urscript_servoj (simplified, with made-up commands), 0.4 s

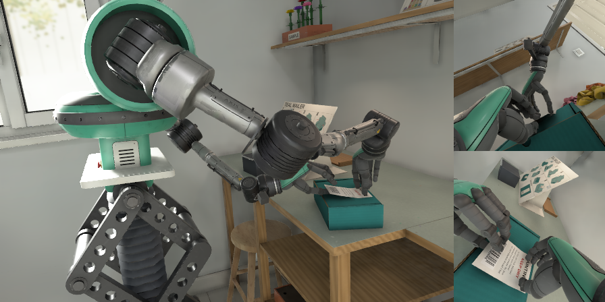R joints 49 25 -45 65 72 -62 -47, 580 -116 80, 1 1 -100, 45 89 1, 36, tips 15 21 124, 21 72 125, 4 72 125, -13 73 122, -28 75 110. L joints 35 19 -85 81 -81 -56 127, 498 -81 91, 81 -36 -47, -45 12 -88, 14, tips 15 -31 124, 21 -60 127, 5 -59 124, -12 -58 121, -28 -61 110. Torso joints 324. Base. Camera -34 -827 422, 30 93 -23, 94 -33 -9
right: servoj([0.8585, 0.4448, -0.7873, 1.1302, 1.2633, -1.0880, -0.8152])
right: rq_move(160)
right: set_thumb([0.015, 0.021, 0.124])
right: set_index([0.021, 0.072, 0.125])
right: set_middle([0.004, 0.072, 0.125])
right: set_ring([-0.013, 0.073, 0.122])
right: set_little([-0.028, 0.075, 0.110])
left: servoj([0.6177, 0.3388, -1.4857, 1.4163, -1.4097, -0.9750, 2.2106])
left: rq_move(218)
left: set_thumb([0.015, -0.031, 0.124])
left: set_index([0.021, -0.060, 0.127])
left: set_middle([0.005, -0.059, 0.124])
left: set_ring([-0.012, -0.058, 0.121])
left: set_little([-0.028, -0.061, 0.110])
set_torso([0.324])
set_base([0.000, 0.000, 0.0000])

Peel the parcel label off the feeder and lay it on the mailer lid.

right: servoj([0.8571, 0.4422, -0.7872, 1.1209, 1.2651, -1.0863, -0.8222])
right: rq_move(154)
right: set_thumb([0.014, 0.020, 0.124])
right: set_middle([0.004, 0.073, 0.126])
left: servoj([0.5823, 0.4090, -1.4863, 1.5341, -1.3891, -0.9815, 2.1568])
left: rq_move(201)
left: set_thumb([0.015, -0.027, 0.124])
left: set_index([0.021, -0.061, 0.125])
left: set_middle([0.005, -0.061, 0.125])
left: set_ring([-0.012, -0.061, 0.121])
left: set_little([-0.028, -0.065, 0.110])
set_base([0.000, 0.000, -0.0004])
